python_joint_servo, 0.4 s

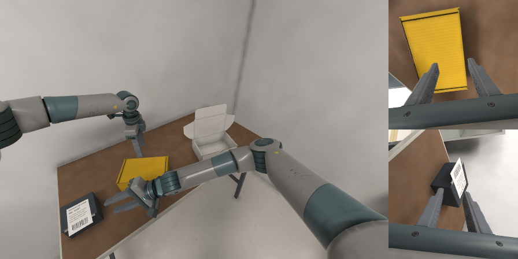R joints 70 9 -105 103 -141 16 130, 442 281 121, -3 90 -44, 18 44 88, 40. L joints 95 33 -106 84 -84 77 -39, 688 212 172, 0 0 -100, 100 2 0, 60. Torso joints 815. Base. Camera 143 -6 703, 79 -6 -61, -8 -100 0
right.servo_j([1.217, 0.162, -1.838, 1.802, -2.458, 0.272, 2.265])
right.gripper.move(0.040)
left.servo_j([1.663, 0.569, -1.856, 1.469, -1.470, 1.343, -0.674])
left.gripper.move(0.060)
torso.move(0.815)
base.move(0.000, 0.000, 0.000)

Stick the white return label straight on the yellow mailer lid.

right.servo_j([1.166, 0.054, -1.976, 1.563, -2.344, -0.201, 2.267])
